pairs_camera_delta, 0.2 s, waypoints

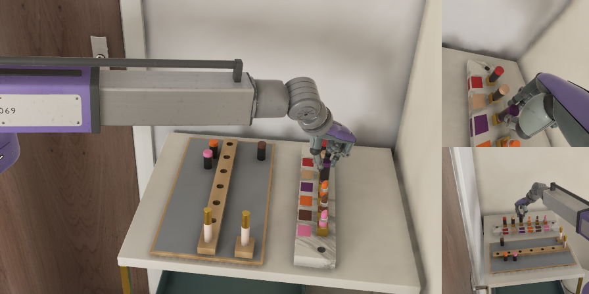R 231 33 1220, 0 84 55, 80 -33 51, 12, tips 16 33 122, 23 61 123, 5 60 122, -8 29 64, -17 31 56. Base. Camera 1619, 0 -83 -55

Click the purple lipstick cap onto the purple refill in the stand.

position x=+0 y=+7 z=+4 grip=-12 thumb thumb_x=+3 thumb_y=+27 thumb_z=-13 index index_x=-2 index_y=-15 index_z=-4 middle middle_x=+0 middle_y=-13 middle_z=-6 ring ring_x=+0 ring_y=+0 ring_z=-1 little little_x=+1 little_y=+0 little_z=+1 | base forward=+0 left=+0 turn_left=+0.0
